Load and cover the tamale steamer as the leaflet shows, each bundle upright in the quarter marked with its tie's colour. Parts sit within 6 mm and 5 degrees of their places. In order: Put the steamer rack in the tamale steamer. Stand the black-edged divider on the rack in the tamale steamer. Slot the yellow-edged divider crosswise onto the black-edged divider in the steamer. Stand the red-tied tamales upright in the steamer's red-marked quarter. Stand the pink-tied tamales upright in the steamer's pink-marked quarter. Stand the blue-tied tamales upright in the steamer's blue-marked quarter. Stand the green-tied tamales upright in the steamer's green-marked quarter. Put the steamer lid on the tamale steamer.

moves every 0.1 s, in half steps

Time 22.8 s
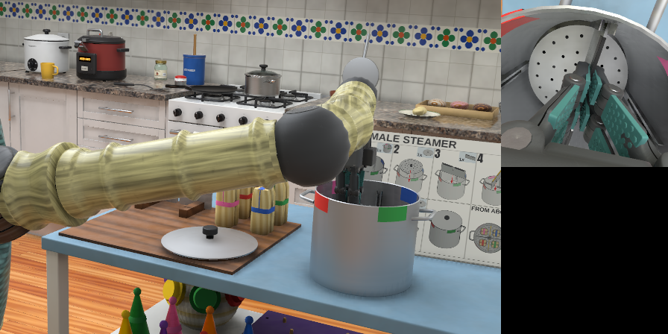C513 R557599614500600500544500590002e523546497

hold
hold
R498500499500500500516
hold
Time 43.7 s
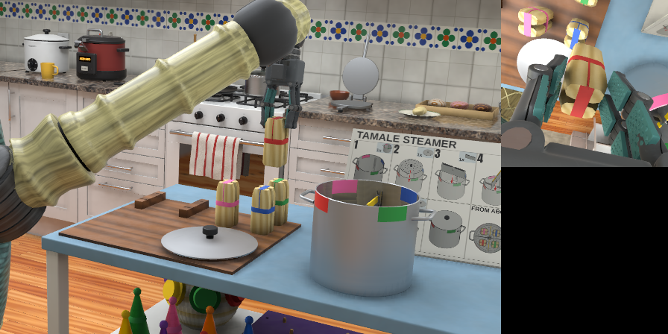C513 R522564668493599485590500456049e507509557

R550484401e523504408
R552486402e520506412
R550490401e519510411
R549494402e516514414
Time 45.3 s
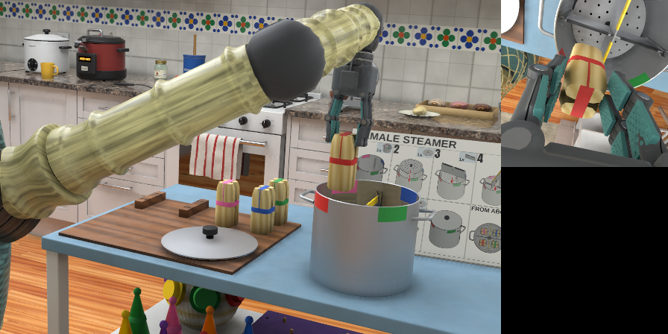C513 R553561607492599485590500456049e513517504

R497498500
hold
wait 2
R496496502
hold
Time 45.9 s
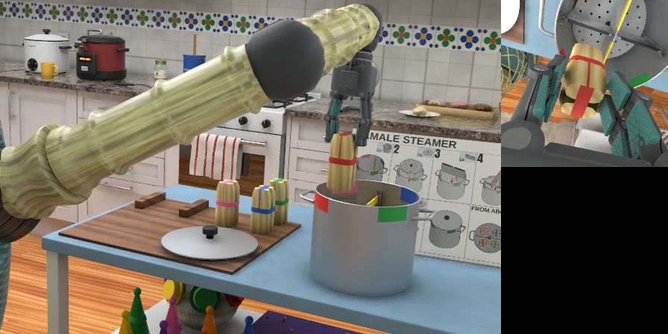C513 R553561607492598484590500456049e513517504

hold
hold
R498508499
R498520499
R500540500
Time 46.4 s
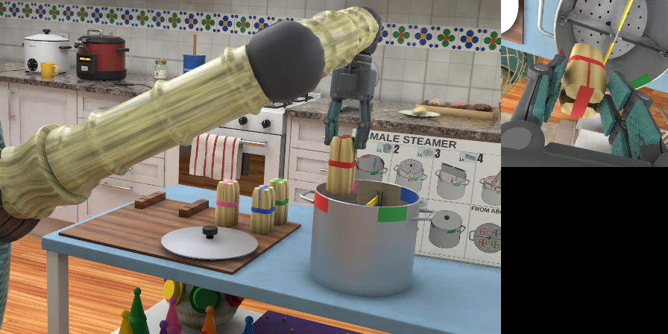C513 R553563607493598484590500456049e513518504

R501556498
R500572497e516532491
R498578499e515534489
R497580500e513530495
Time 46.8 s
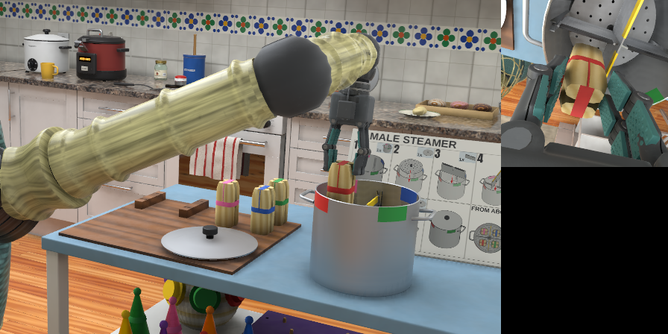C513 R553576607493598484590500456049e516523502

R497576500e512528496
R497564500
R497550500
R497540500
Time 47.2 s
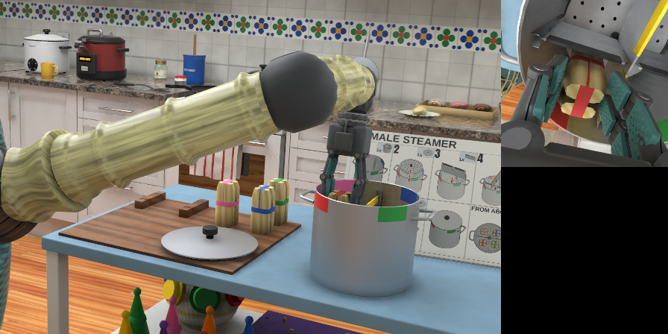C513 R553592607492598484590500456049e518528502

R497536500
R498528499
R500518500
hold
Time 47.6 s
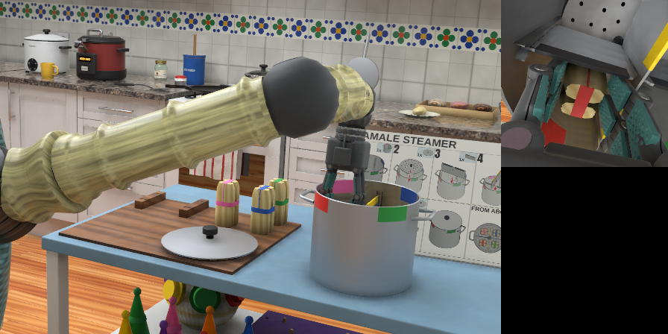C513 R553600607492598484590500456049e519530502

hold
R497498500
hold
R497498500500500500510
R497498500500500500505
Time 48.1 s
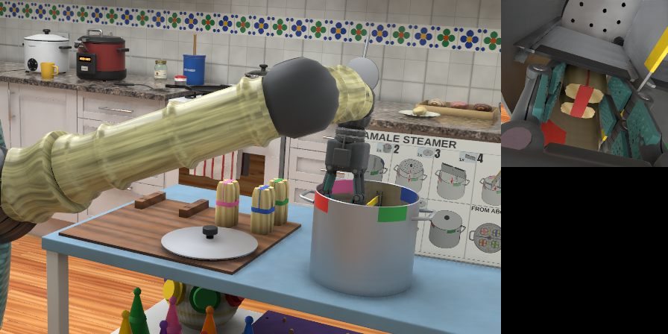C513 R553600607493599484590500456057e519530502

hold
R500500500
R500498500
R500488500
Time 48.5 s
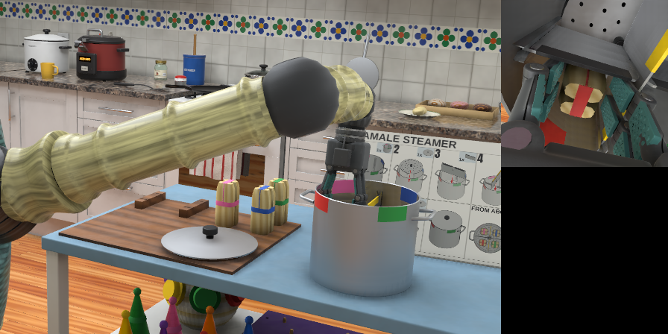C513 R553600607492598484590500456055e519530502

R497476500e498498499
R497460500e497494498
R500450500e496488499
R499440502e493480503
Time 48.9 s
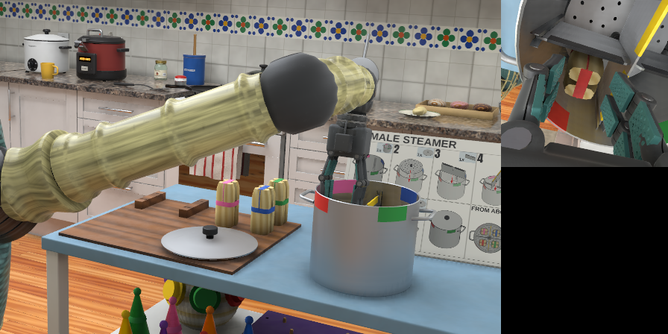C513 R553591607492599485590500456055e518528501

R497438505e491478506
R483448517501500498500e492478511
R468462536504500498506e493478520
R450478558507500497500e495476528
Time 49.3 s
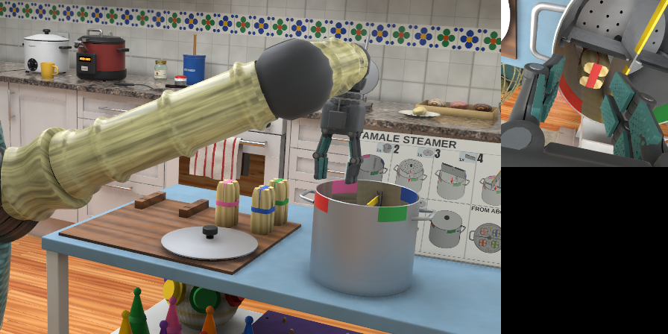C513 R548581612494599487590500456059e516523504

R437492573510500497500e496478537
R431500578510500497500e495478543
R431504578511500495500e495480545
R431508578511500495500e495482545
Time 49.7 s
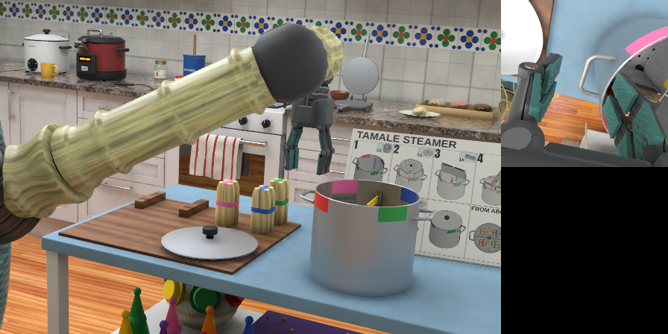C513 R534581629497600493590500456061e515518513

R428510582511502495500e496482551
R429512580511502495500e495482553
R431512581512500496500e492482553
R431514578512500496500e490484556
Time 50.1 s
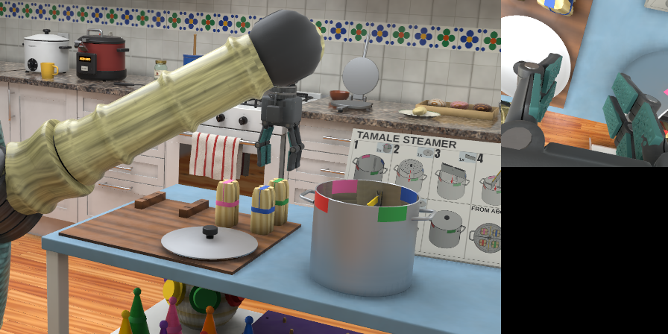C513 R519584647501600501590500455061e514514525

R431516578511500495500e489484561
R431516578511500495500e488484562
R429518580512500496500e487486564
R433522578512500496500e486490566
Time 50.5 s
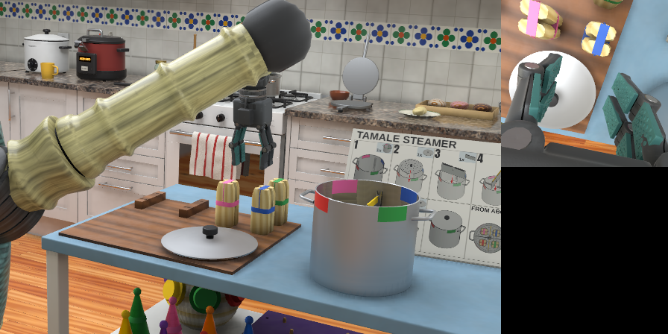C513 R504588664504600508589500455061e511510539

R436524575511500495500e484490565
R443526565510500497500e485494560
R452526554508500499500e486496551
R464526541507500497500e490500539
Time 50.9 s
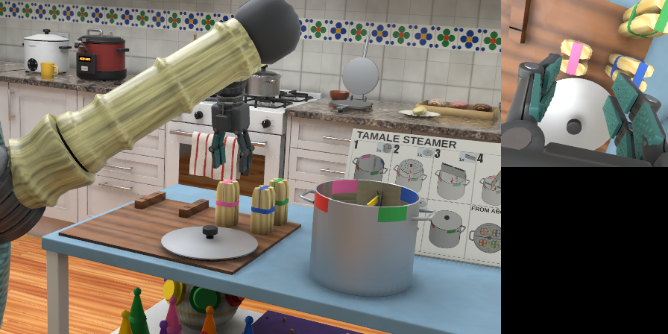C513 R493593676507599513589500455061e508508553

R474526530
R485524519503500500500
R493518510503500500500
R496510502
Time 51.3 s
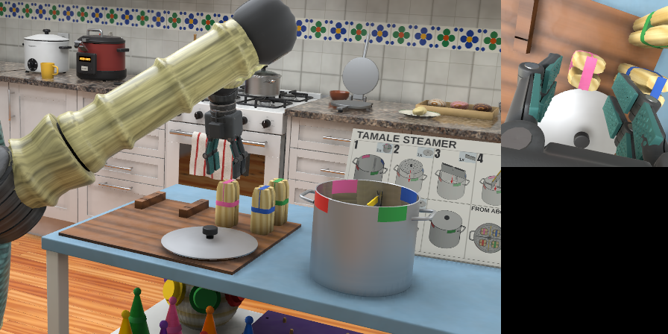C513 R489598681508599515589500455061e506509558

hold
R500500500
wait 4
R500500500
hold
hold
hold
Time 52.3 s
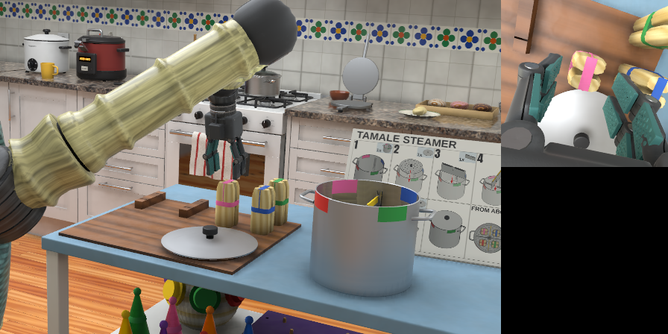C513 R489599681508599515589500455061e507509558

R501510498
R504522498
R504534498e510516502
R500542500500498500500
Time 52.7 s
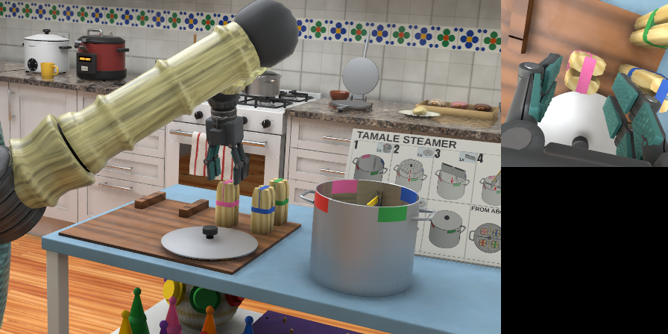C513 R490603681508599515589500455061e508511558

R498538499
R498526499500500500460
R500514500500500500460
R499508502500500500460
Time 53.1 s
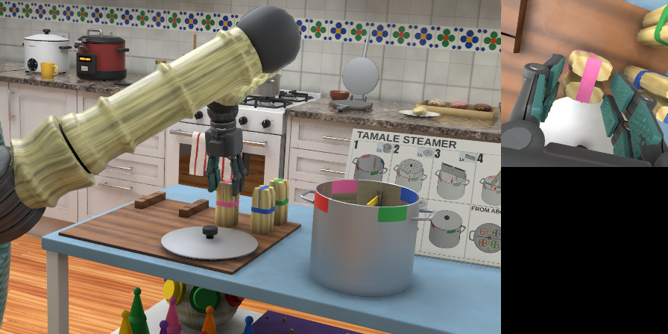C513 R490609681508599515590500456049e508513560

R500504500500500500460
R500504500500500500490
R500504500500500500490
R500504500500500500490
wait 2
R500492500
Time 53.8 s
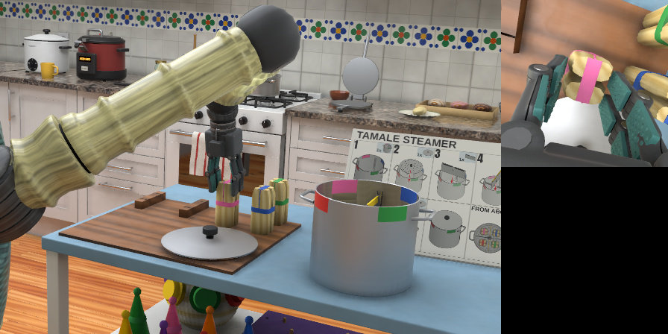C513 R490609681508599515590500456049e508513560

R500476500e501496491
R499448502e496488485
R500422500e490476479
R505404496e490470473
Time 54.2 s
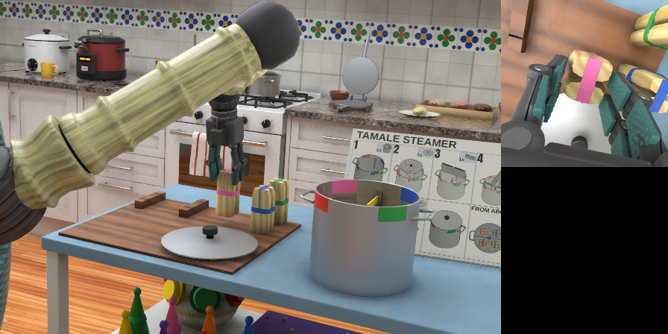C513 R490602681508599515590500456049e507510557

R512398489e490470466
R528402478e495476455
R541410465e502484445
R555420453e506490436
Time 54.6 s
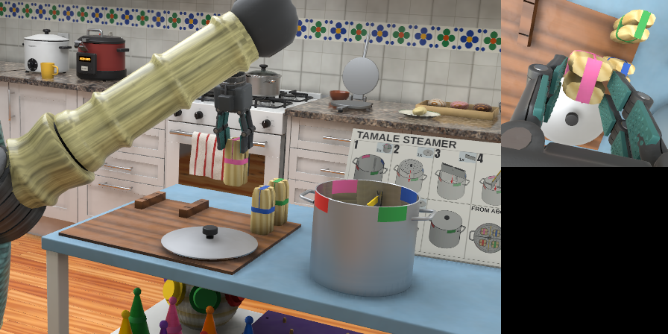C513 R496579676508599515590500456049e506505548

R563434444e509498431
R570448439e512506430
R574458437e514512432
R577468435e515516430
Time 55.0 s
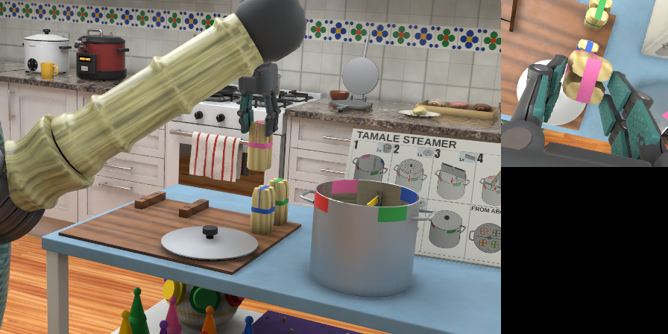C513 R511566663507598516590500456049e509506533

R579474433e514518434
R580480431e514522434
R580484431e513526436
R581488430e511528439
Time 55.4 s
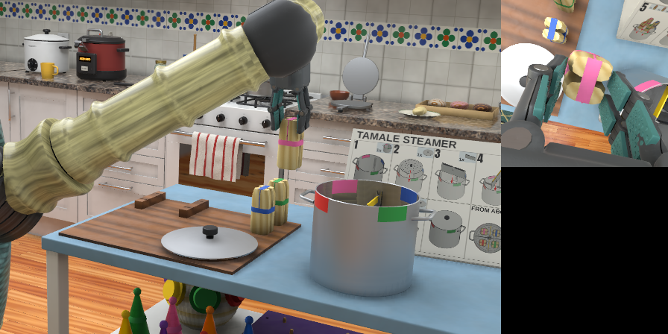C513 R528562648507598516590500456049e512511518

R580494431e510528444
R579496433e509528445
R577496435e508528450
R570498439e507526459
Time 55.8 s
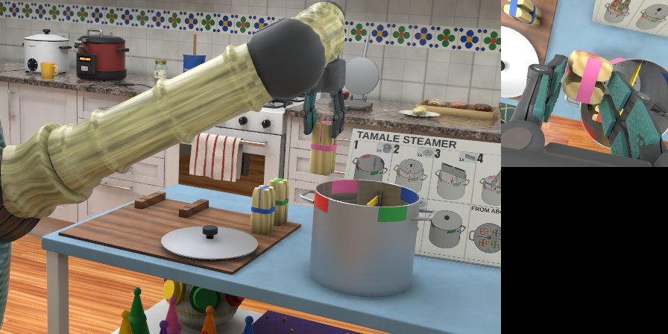C513 R544561634507598516590500456049e514517506

R561500448e505524465
R549500458
R537500468
R525498478
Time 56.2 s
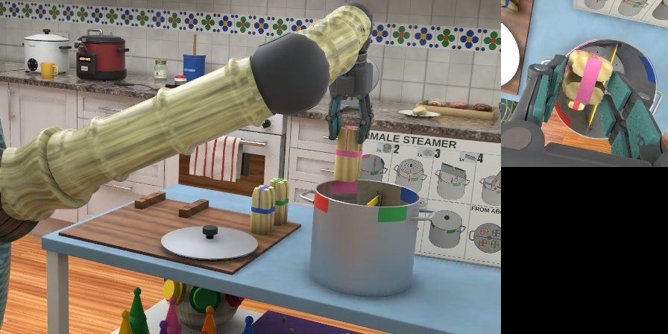C513 R557561622507598516590500456049e515522500

R515498486
hold
R501496498
hold
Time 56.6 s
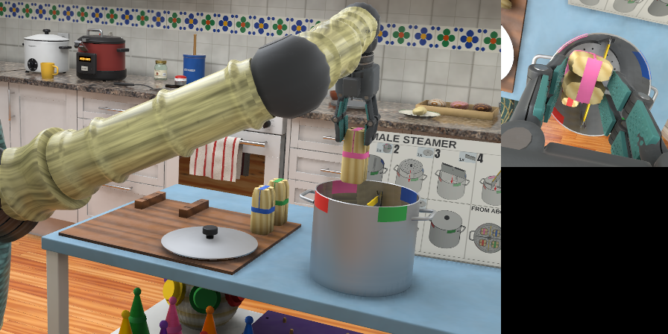C513 R560561620508599515590500456049e515522499

hold
R497498500
hold
R496496502
R496496502
hold
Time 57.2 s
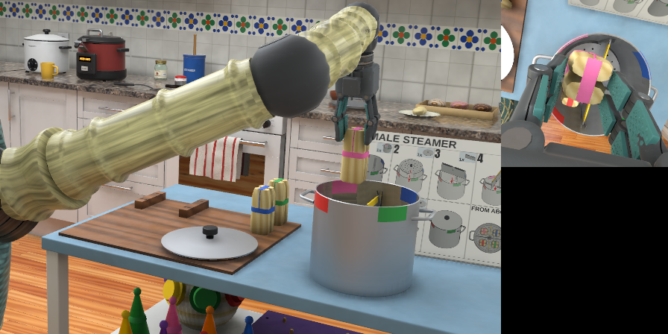C513 R559561621508599515590500456049e515522499

hold
hold
R497506500
R497520500
R499540502
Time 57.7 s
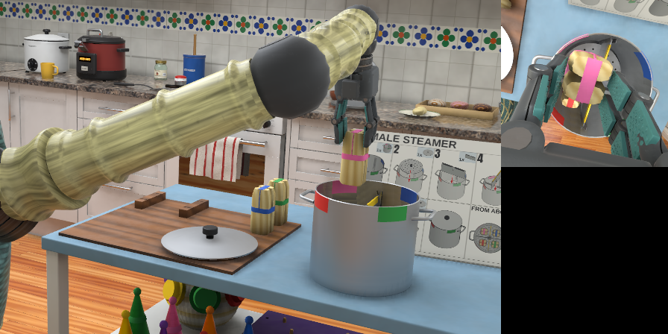C513 R559563621508598515590500456049e515523499

R499556502e510526492
R499570502
R498580499
R497578500
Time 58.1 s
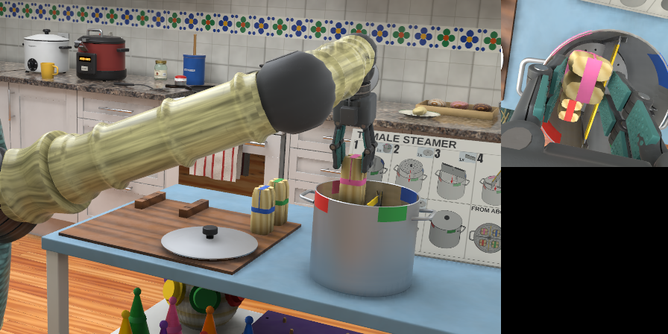C513 R560578621508599515590500456049e517528497

R497576500e512530494
R497564500
R498554499
R497540500
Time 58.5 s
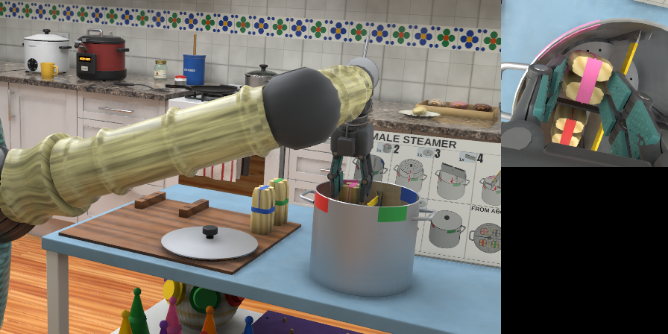C513 R560594621508599515590500456049e519533497

R497534500
R497526500
R498518499
R498506499
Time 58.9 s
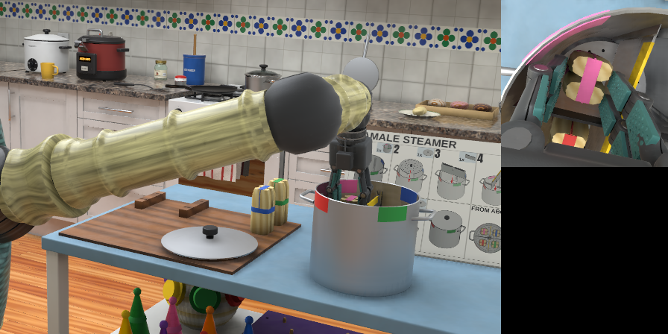C513 R559600621508599515590500456049e520535497

R497500500
hold
hold
R497500500502500501510
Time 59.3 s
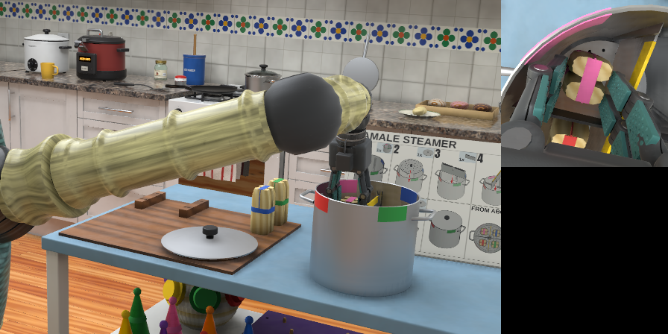C513 R559600621508598515590500456049e520535497

R497500500500500500505
R500498500500500500500
R499498502
hold
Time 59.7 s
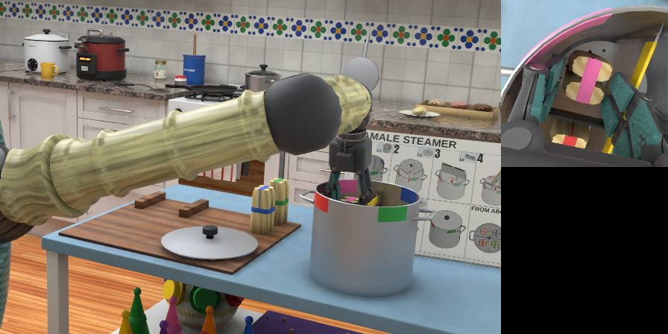C513 R559600621508598516590500456055e520535496

hold
R500492500
R500480500
R499466502e498498499
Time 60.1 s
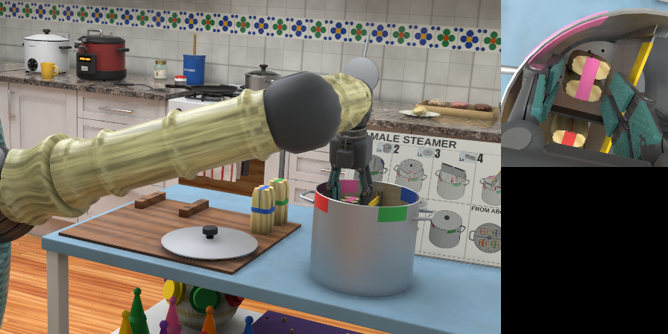C513 R559598621508598516590500456055e519534496

R497452500
R498442499
R498434503
R484442516500500500506
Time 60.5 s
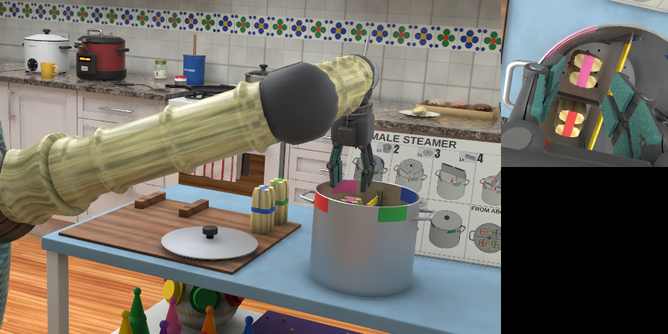C513 R559585621508598516590500456055e518531497

R466460535
R448478554e499474540
R432492569e499474553
R424506577e498472559
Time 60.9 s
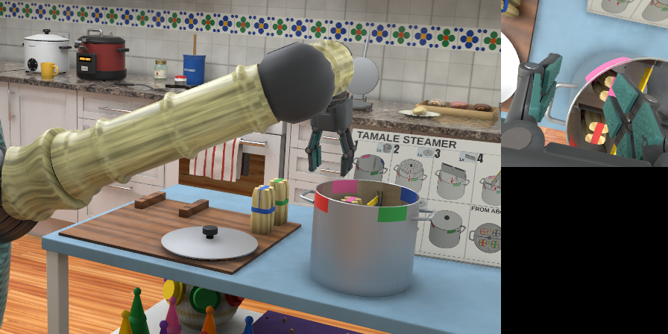C513 R547581634508598516590500456061e517525505

R423512578e496472565
R422514580e493472569
R423518578e494476571
R425522577e494480571
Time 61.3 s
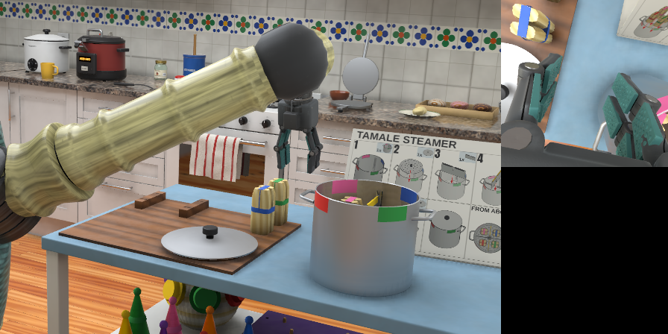C513 R530585651508599515590500456061e516519520

R426524575e491482572
R429530570e491486572
R440532561e493492563
R452534547e495498553
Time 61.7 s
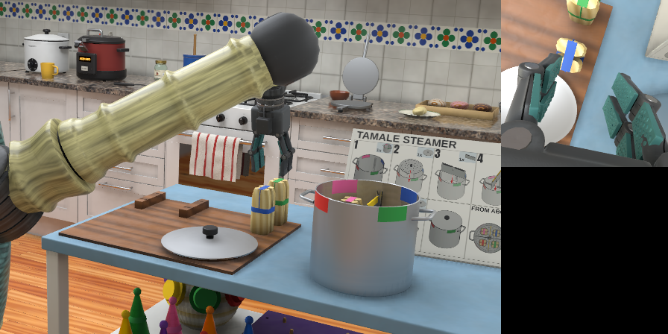C513 R518591664508599515590500456061e514515536

R466534535
R479530520
R489524509
R498514503
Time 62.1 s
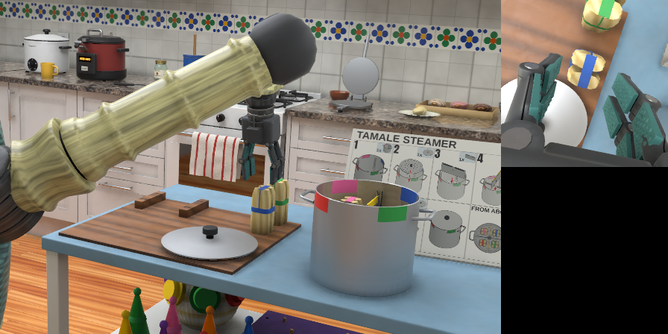C513 R512598670508599515590500456061e514515542

R499506502
hold
hold
R500500500
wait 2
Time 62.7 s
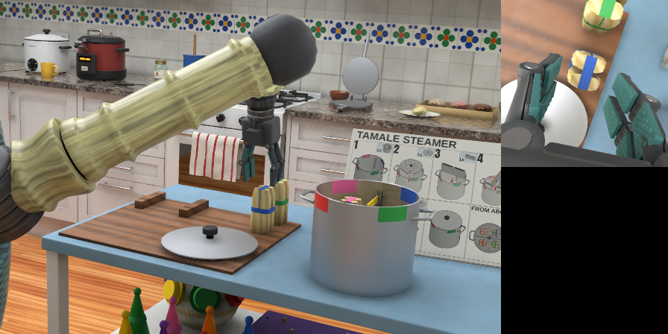C513 R512599670507598516590500456061e514516543

R503500500
hold
hold
hold
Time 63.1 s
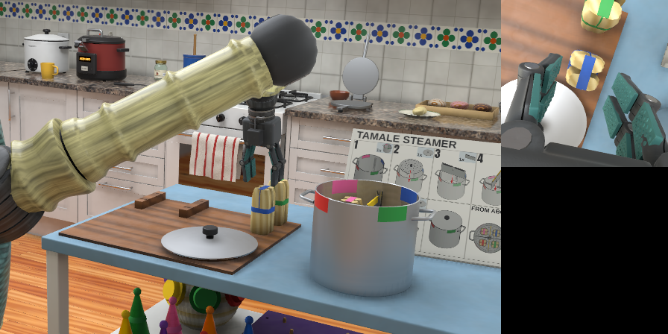C513 R513599670507598516590500456061e514516543

R500510500
R500522500
R499534502e507516507
R499540502e509520509
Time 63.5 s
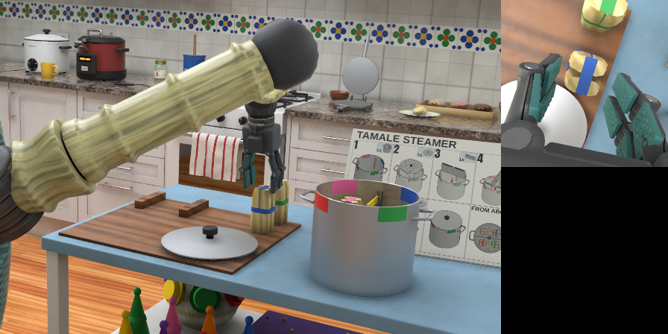C513 R513605670507599516590500456060e515518543

R500536500
R500526500500500500460
R497516500500500500460
R497508500500500500460
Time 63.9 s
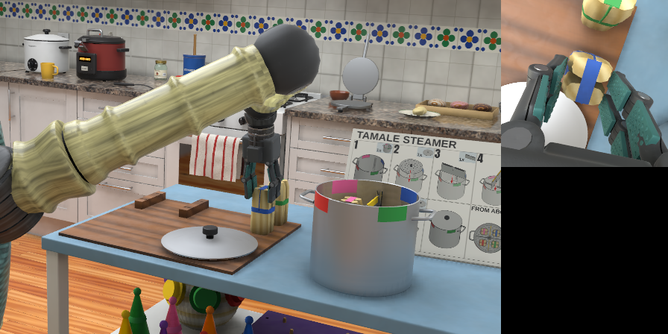C513 R513609670508598516590500456049e516520545

R500504500500500500490
R500504500500500500490
R500504500500500500490
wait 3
R500494500
R500478500
